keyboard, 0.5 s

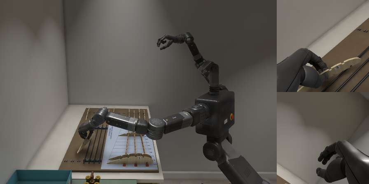R 167 222 1784, -70 71 -12, -70 -71 -13, 14, tips 15 32 125, 23 62 125, 7 61 125, -10 40 66, -22 40 59. L -284 721 1316, -1 98 22, 97 7 -25, 0, tips 15 -39 124, 23 -53 125, 6 -53 125, -10 -42 56, -22 -42 51. Base. Camera 820, 1 31 95, 100 -4 0

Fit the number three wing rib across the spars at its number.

L> d123 r17 s28 e33 thumb -1 -1 1 ring 0 -2 -1
